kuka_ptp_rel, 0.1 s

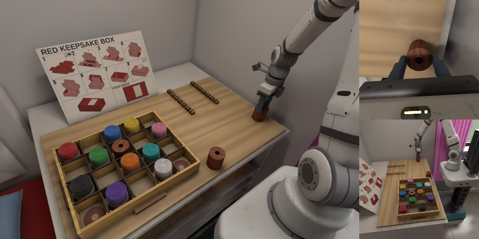R joints 40 25 122 0 33 -47, 393 -278 82, -1 0 -100, 13 -99 0, 53. Torso joints 520. Base. Camera 75 399 593, 58 -44 -68, -57 -82 5

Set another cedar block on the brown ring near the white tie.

PTP_REL {A1 -0.45, A2 -1.90, A3 -0.06, A4 -0.01, A5 2.02, A6 -0.45}
GRIP(43.1)
